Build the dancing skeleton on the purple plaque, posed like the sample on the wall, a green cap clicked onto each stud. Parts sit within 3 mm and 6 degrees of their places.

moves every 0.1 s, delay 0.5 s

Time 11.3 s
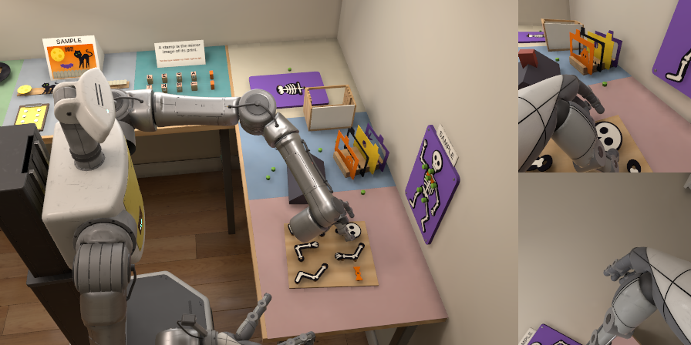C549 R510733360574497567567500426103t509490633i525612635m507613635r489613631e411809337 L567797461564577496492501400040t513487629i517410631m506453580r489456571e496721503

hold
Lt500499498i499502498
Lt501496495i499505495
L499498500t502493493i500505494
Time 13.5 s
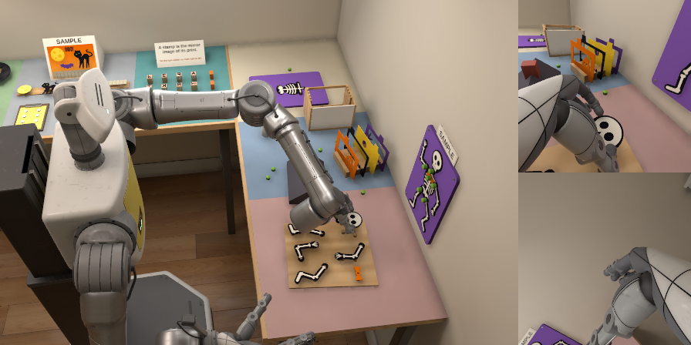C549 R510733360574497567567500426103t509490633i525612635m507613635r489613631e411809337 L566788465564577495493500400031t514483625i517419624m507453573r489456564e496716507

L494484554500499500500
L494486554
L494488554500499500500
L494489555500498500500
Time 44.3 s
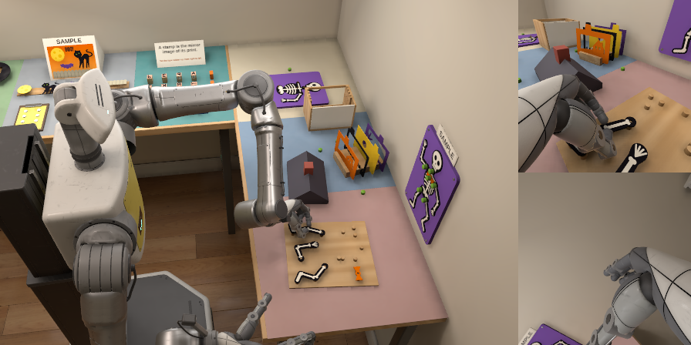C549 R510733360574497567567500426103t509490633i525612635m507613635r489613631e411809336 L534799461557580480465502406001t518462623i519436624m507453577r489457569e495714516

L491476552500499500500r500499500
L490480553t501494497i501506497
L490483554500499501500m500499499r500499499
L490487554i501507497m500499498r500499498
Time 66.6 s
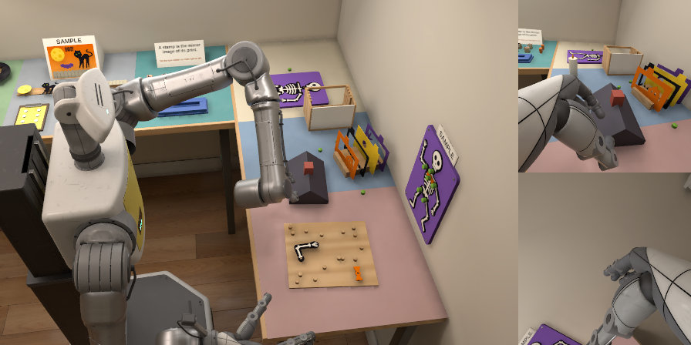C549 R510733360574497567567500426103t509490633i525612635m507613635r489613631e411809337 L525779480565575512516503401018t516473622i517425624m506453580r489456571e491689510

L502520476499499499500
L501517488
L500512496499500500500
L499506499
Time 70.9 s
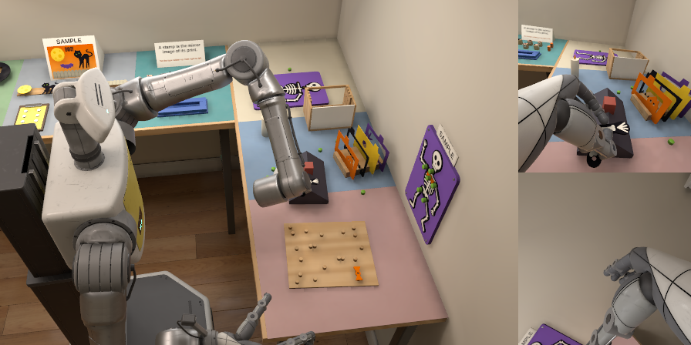C549 R510733360574497567567500426103t509490633i525612635m507613635r489613631e411809337 L533776490565574519527501404001t518462623i519437624m507453570r489455562e490687512

L500494556
L500495555500499500500
L500495555
L501495555501498500500
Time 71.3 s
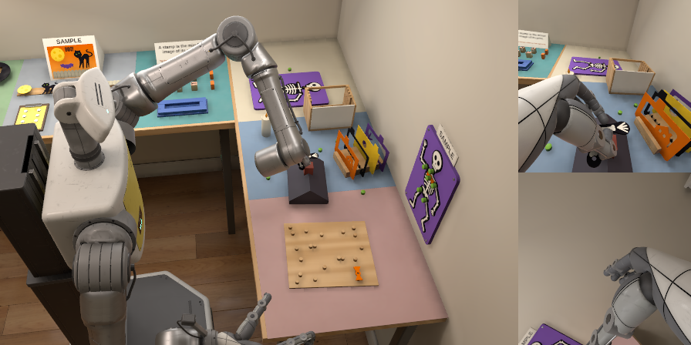C549 R510733360574497567567500426103t509490633i525612635m507613635r489613631e411809337 L534772512565574519528501404001t518462623i519437624m507452570r489454562e483682531

L501496555
L501497555
L500498555
L500498555
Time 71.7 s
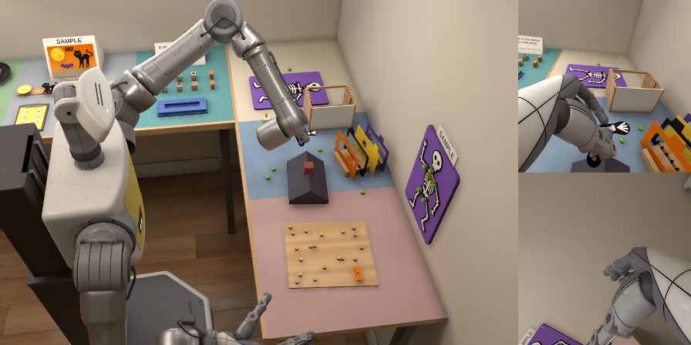C549 R510733360574497567567500426103t509490633i525612635m507613635r489613631e411809337 L535770535564574520529500404001t518462623i519437624m507452570r489454562e474679548

L500499555500499499500
L500499555
L500499554500499500500e477512523
L501499554e479514521
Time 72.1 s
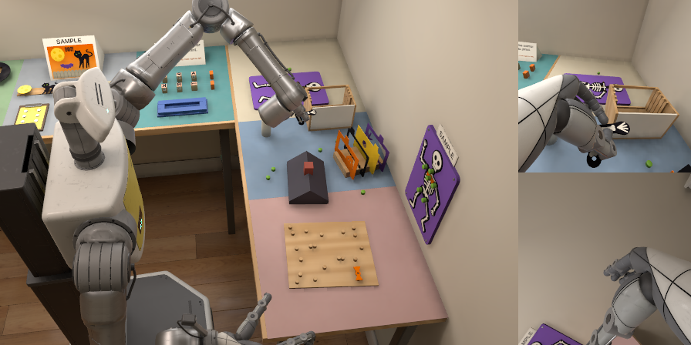C549 R510733360574497567567500426103t509490633i525612635m507613635r489613631e411809337 L536769559564574521530501405001t518462623i519437624m507452570r489454562e463679562

L501499555e483511516
L501499554500499499500
L501500554
L501503554
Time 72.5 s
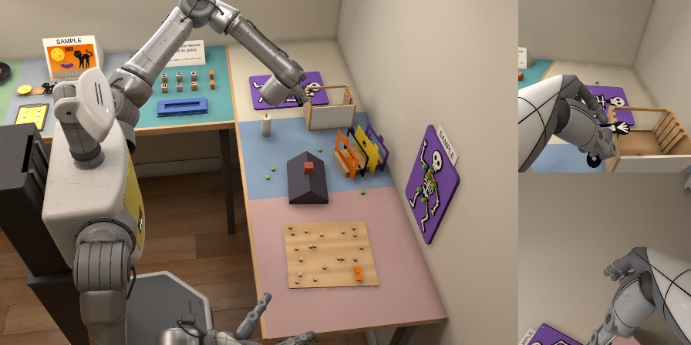C549 R510733360574497567567500426103t509490633i525612635m507613635r489613631e411809337 L537769582564574521531501405001t518462623i519437624m507452570r489454562e453681573

L501507553
L501511552501499499500
L501515551
L501521548
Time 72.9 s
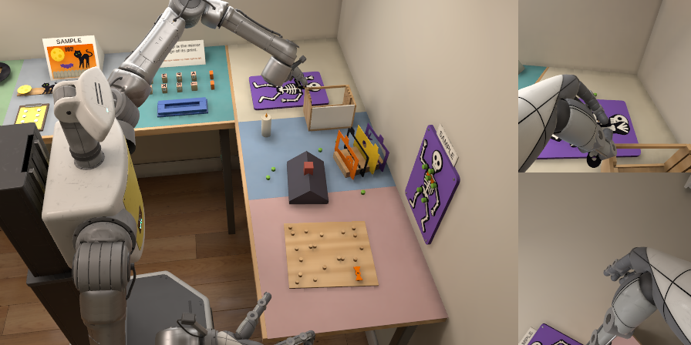C549 R510732360574497567567500426103t509490633i525612635m507613635r489613631e411808337 L538769605563574522532501405001t518462623i519437624m507452570r489454562e445686580

L501526545500499500500e516527499
L501531539
L502535531
L501535520
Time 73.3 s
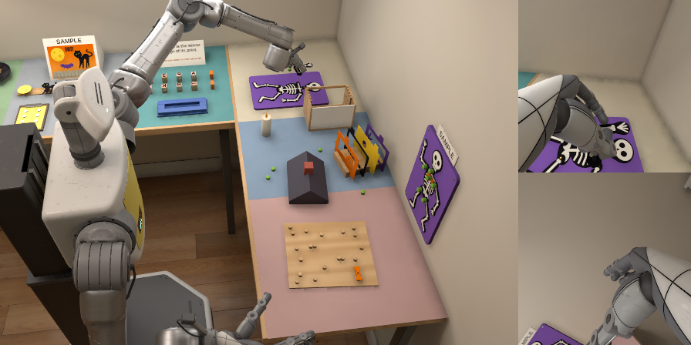C549 R510732360574497567567500426103t509490633i525612635m507613635r489613631e411809337 L539773628563574523533501406001t518462623i519437624m507452570r489454562e442692584

L500531511
L500523503
L500515499
L500507497
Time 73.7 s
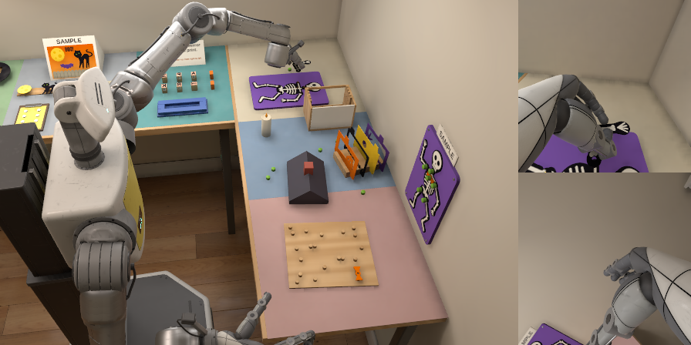C549 R510732360574498567567500426103t509490633i525612635m507613635r489613631e411809337 L540785647562575523533501406001t518462623i519437624m507452570r489454562e447703585

hold
hold
hold
hold
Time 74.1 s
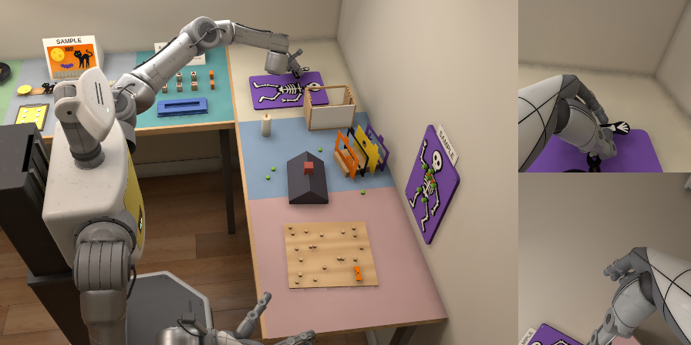C549 R510732360574498567567500426103t509490633i525612635m507613635r489613631e411809337 L540797651563574523533501406001t518462623i519437624m507452570r489454562e451714584

hold
L500498497
hold
hold
L499498499
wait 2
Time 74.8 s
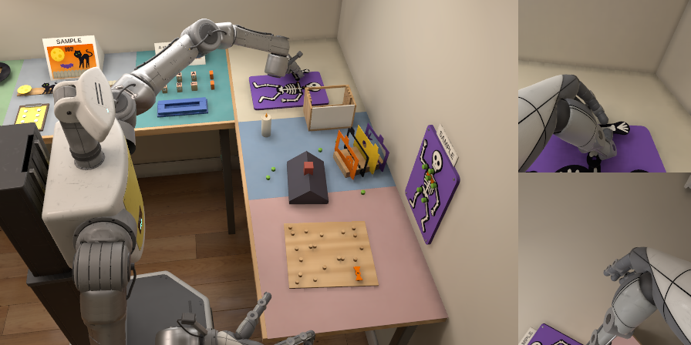C549 R510732360574497567567500426103t509490633i525612635m507613635r489613631e411809337 L540798651563574523534501406001t518462623i519437624m507452570r489454562e452715583

L499501499499499500500
L500504500498499500500
L500505500498499500500
L500505499
L499504499
L499504499
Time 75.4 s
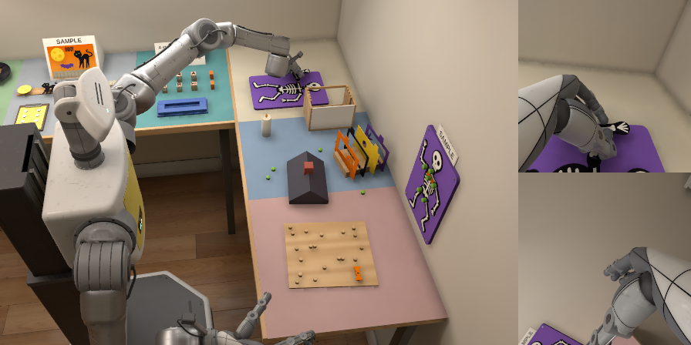C549 R510732360574497567567500426103t509490633i525612635m507613635r489613631e411809337 L541798651563574523534501406001t518462623i519437624m507452570r489454562e452715583

L499502499
hold
L499499499
hold
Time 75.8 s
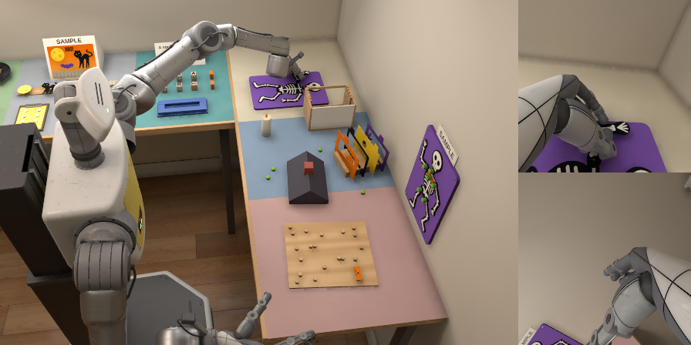C549 R510732360574497567567500426103t509490633i525612635m507613635r489613631e411809337 L541801651562575522535499406001t518462623i519437624m507452570r489454562e453717583

hold
hold
Lt500496499i500504498
L499499499t500499500i500501500
Lt500501500i500499500
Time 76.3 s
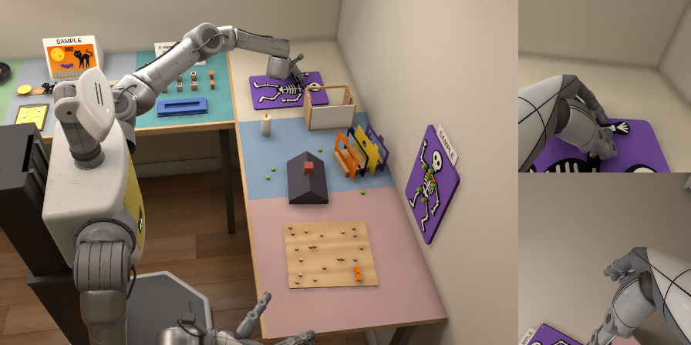C549 R510732360574497567567500426103t509490633i525612635m507613635r489613631e411809337 L541802651562575522535499406001t518462623i519437624m507452570r489454562e454719583

L499497499
L499491499t500502500i500498500
L499483498t499504500i499496500m500501504r500501503
L499470494500501501500t499506499i499494499m500500506r500501506
L500460487500503501500t499509499i499491499m500501508r500502507
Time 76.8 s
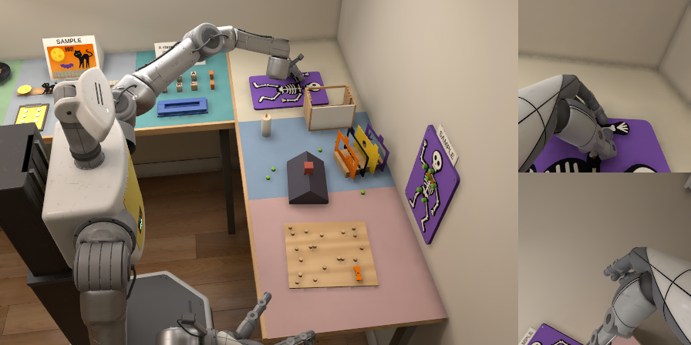C549 R510732360574497567567500426103t509490633i525612635m507613635r489613631e411809337 L541802651562575522535499406001t518462623i519437624m507452570r489454562e454719583

L502456477501506502500t499508500i499492500m500500506r500501506
L504458467502508503500i499495500m500500504e488464500
L505462458503509503500m500500502r500500502e491466498
L505468453503510503500t500501500e489469497
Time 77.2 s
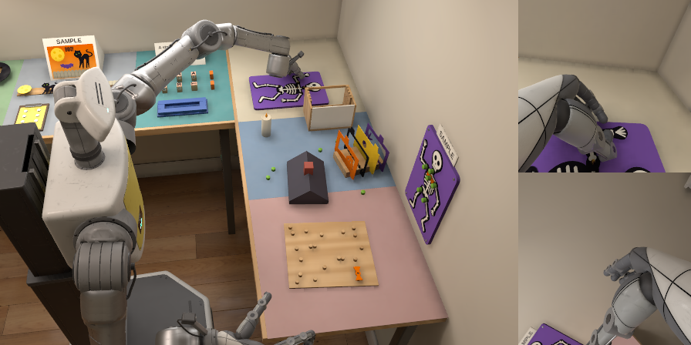C549 R510732360574497567567500426103t509490633i525612635m507613635r489613631e411809337 L541798650562575522535499406005t517465623i519434624m507453572r489455563e453716583

L506475449503512504500m500500501
L506479448503512505500
L506484446503512505500
L507488444503513504500
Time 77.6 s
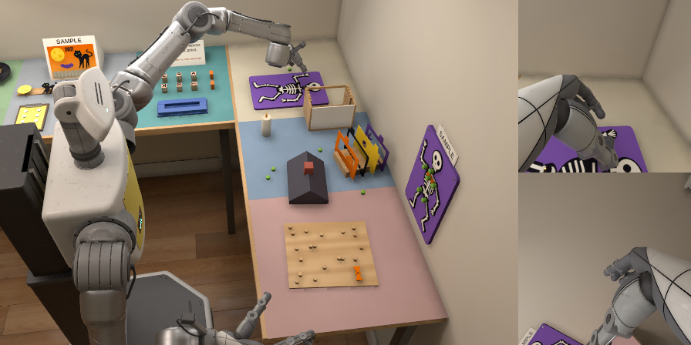C549 R510732360574497567567500426103t509490633i525612635m507613635r489613631e411809337 L542781640562576519526502404018t516473622i517425624m507453579r489456570e447702585

L507492443502513504500e506487492
L507495444503513505500e510488490
L507497444503513505500e512490489
L507499444503513504500e514492488
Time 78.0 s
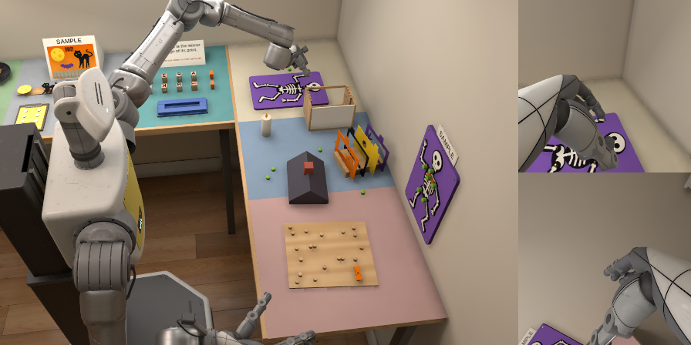C549 R510732360574497567567500426103t509490633i525612635m507613635r489613631e411809337 L544771619560579513510508401018t516474622i517425624m507453580r489456571e443691584

L507500444503513504500e516493487
L507500445503513504500e518493485
L506500445503512505500
L506500445503512505500
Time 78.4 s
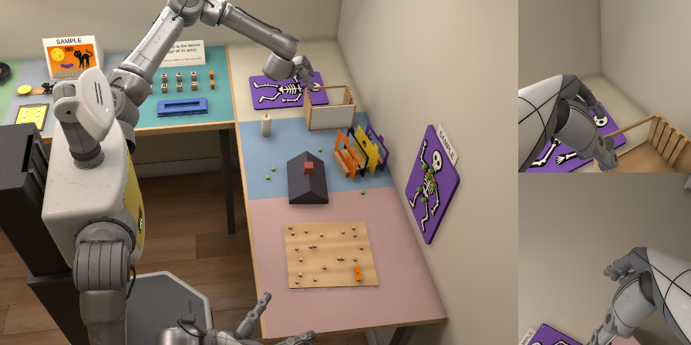C549 R510732360574497567567500426103t509490633i525612635m507613635r489613631e411808337 L547768595556582506491513401018t516474622i517425624m507453580r489456571e444685581

L507500444503513504500
L507501445502513504500
L507501445502513504500e522495477
L506502445503513504500e523494474
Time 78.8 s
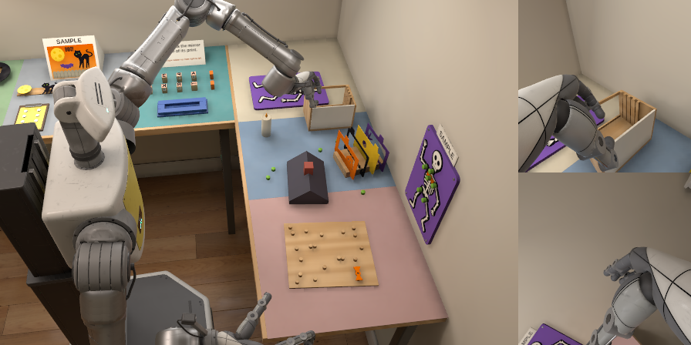C549 R510733360574497567567500426103t509490633i525612635m507613635r489613631e411809337 L550769572552585500472516405018t516474622i517425624m507453580r489456571e450682575

L506502445503513504500
L506502445503513504500
L507503445503513504500
L507503445503512505500
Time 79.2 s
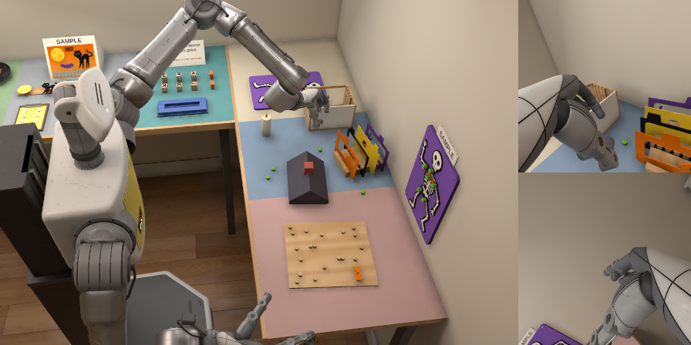C549 R510733360574497567567500426103t509490633i525612635m507613635r489613631e411809337 L552769548546589495455518413018t516474622i517425624m507453580r489456571e458680568

L507504445503512505500e522500467
L507504445503513504500e521500466
L506504445503513504500
L506504445503513504500
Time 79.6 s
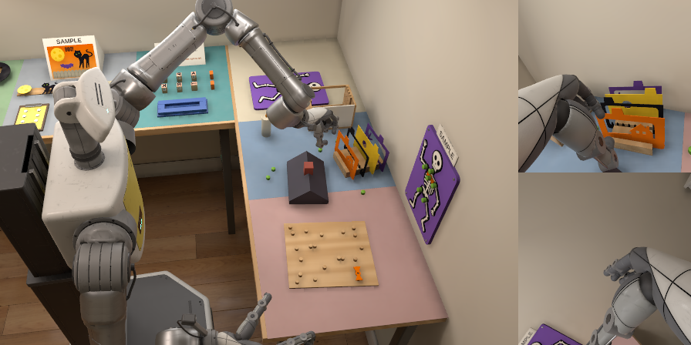C549 R510733360574497567567500426103t509490633i525612635m507613635r489613631e411809337 L555771524539592491438519424018t516474622i517425624m507453580r489456571e467678557

L506505446502513504500
L507507446502513504500
L507507446503512503500
L506508446503512503500e515511463
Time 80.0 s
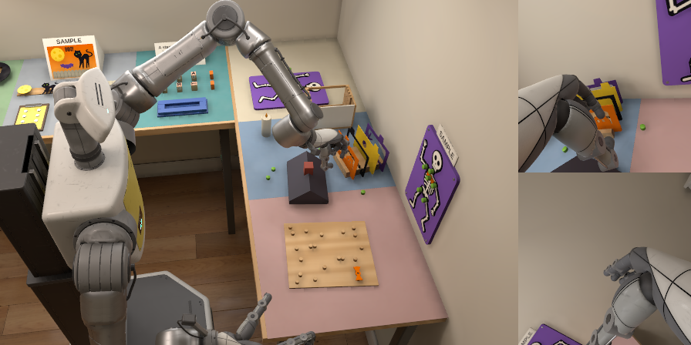C549 R510733360574497567567500426103t509490633i525612635m507613635r489613631e411809337 L557773501531595490424518437018t516474622i517425624m507453580r489456571e476677543

L506509446502513504500e514513463
L506509446502513504500e513516464
L506511447502512504500
L506514447503512503500
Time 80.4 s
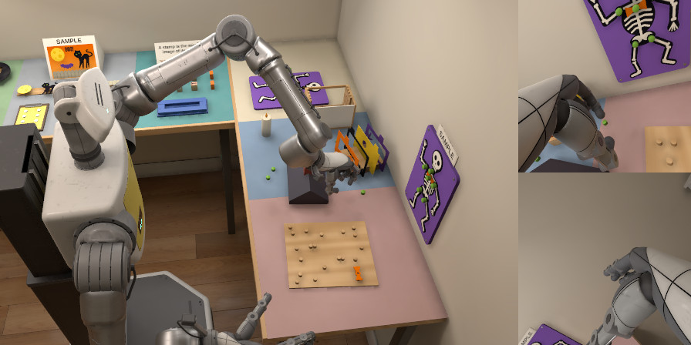C549 R510733360574497567567500426103t509490633i525612635m507613635r489613631e411809337 L560776477523597489413515453018t516474622i517425624m507453580r489456571e483680530

L507516449503512503500
L506518453502511503500
L504520463501509502500
L503520475501506501500
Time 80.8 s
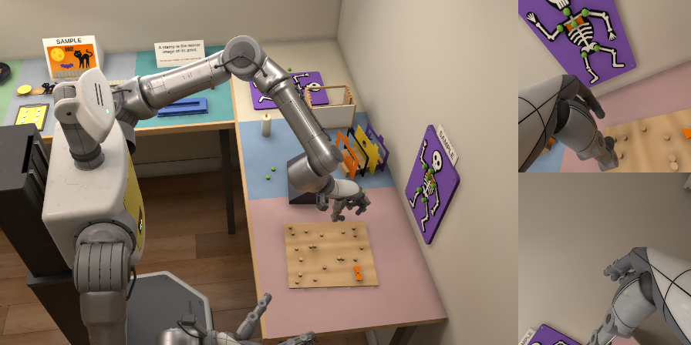C549 R510733360574497567567500426103t509490633i525612635m507613635r489613631e411808337 L562780454515598491405512470018t516474622i517425624m507453580r489456571e489685514

L501517487500503500500
L500514495
L499507500
hold
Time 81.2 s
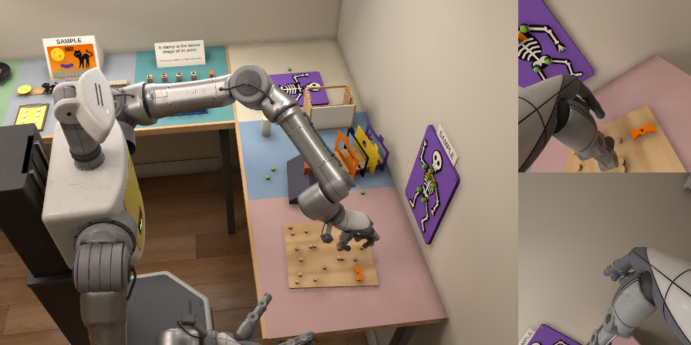C549 R510733360574497567567500426103t509490633i525612635m507613635r489613631e411809337 L565788433508599493401507486018t516474622i517425624m507453580r489456571e493696499

L499499501500500500500
hold
hold
hold
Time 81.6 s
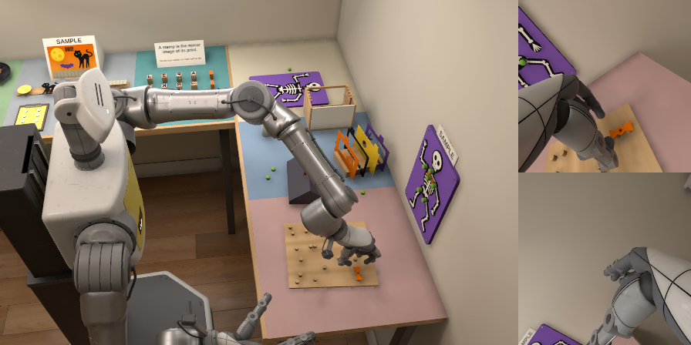C549 R510733360574497567567500426103t509490633i525612635m507613635r489613631e411809337 L565795427507600494401506490018t516474622i517425624m507453580r489456571e494704493

hold
L498499502
L498499503
hold
L499499502
hold
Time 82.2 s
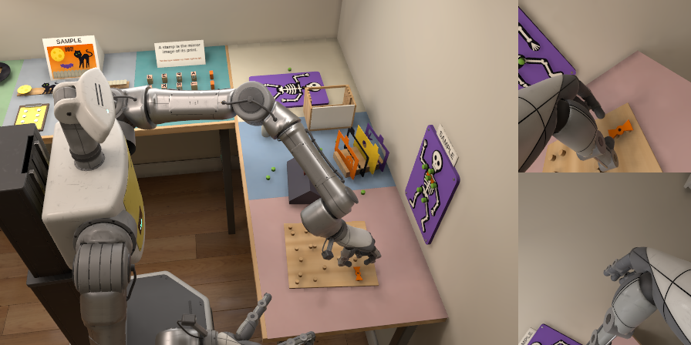C549 R510733360574497567567500426103t509490633i525612635m507613635r489613631e411809337 L565795427507600494401506490018t516474622i517425624m507453580r489456571e494704492

hold
L499503499t500497500i500503500
L500507497500501500500t501495500i501505500
L500510496t501495500
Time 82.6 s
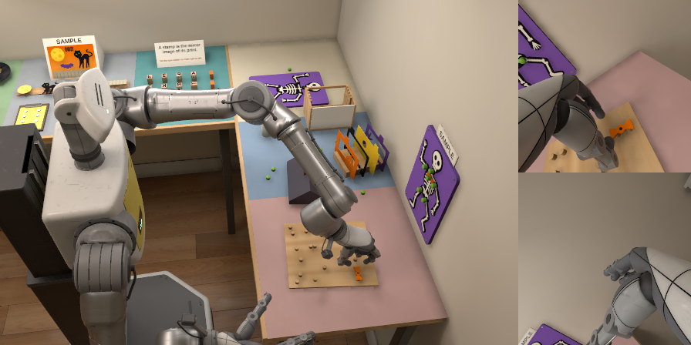C549 R510733360574497567567500426103t509490633i525612635m507613635r489613631e411809337 L565795428507600494401506490018t516474622i517425624m507453580r489456571e494704493

L500511496t501495500i501505500
L499510498499500499500t501495500i500505500
L499507500t501495500i500505500
L499503501t501495500i500505500
Lt501495500i501505500
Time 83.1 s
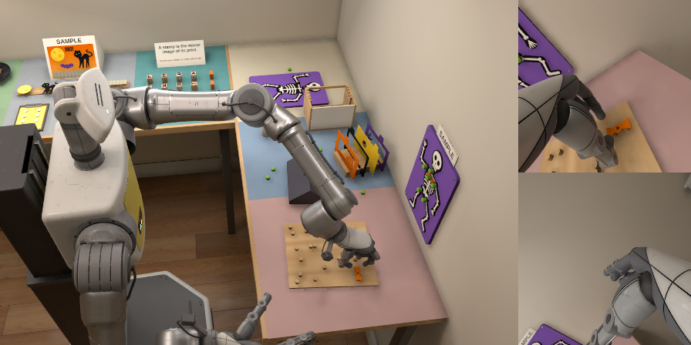C549 R510733360574497567567500426103t509490633i525612635m507613635r489613631e411809337 L565797427507600494401506491014t516471622i518428624m507453580r489456571e494705492

Lt501495500i501505500
Lt501495500i501505500
Lt501495500i500505500
Lt500499499i500501499
